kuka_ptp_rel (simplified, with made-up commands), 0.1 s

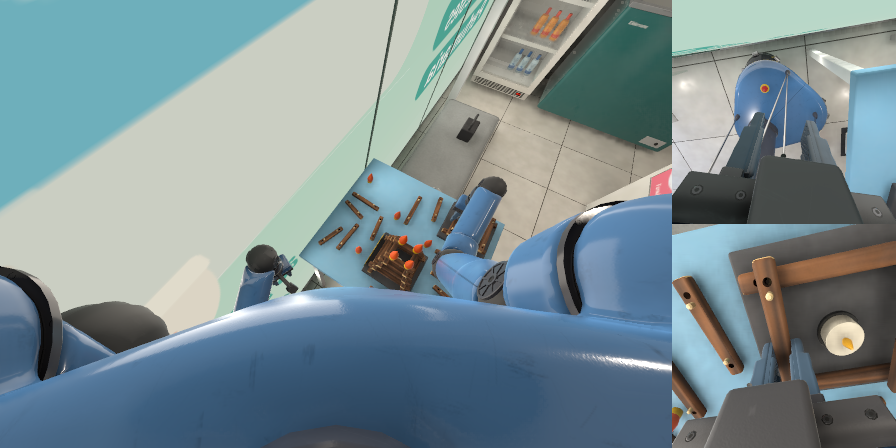R joints 43 19 74 0 -93 -2, 428 -535 45, 0 0 -100, -65 -76 0, 17. L joints -17 -26 128 0 -102 47, 265 162 84, 0 0 -100, 50 -86 0, 42. Torso joints 756. Base. Camera 90 -6 860, 41 -5 -91, -11 -99 0

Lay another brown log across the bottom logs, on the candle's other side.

R: PTP_REL {A1 -0.01, A2 -0.06, A3 0.12, A4 0.00, A5 -0.05, A6 0.01}
R: GRIP(33.0)
L: PTP_REL {A1 0.06, A2 -0.04, A3 0.03, A4 0.01, A5 0.03, A6 -0.05}
